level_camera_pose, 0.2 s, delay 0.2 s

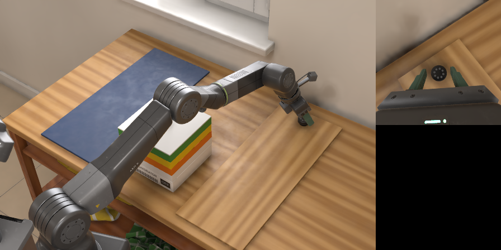R 327 1308 1433, 44 88 18, 39 0 -92, 60. Base. Camera 1352, -3 68 73, 100 4 0
R582827608544588518539500408060 B500500500

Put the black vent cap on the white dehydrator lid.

R582829608
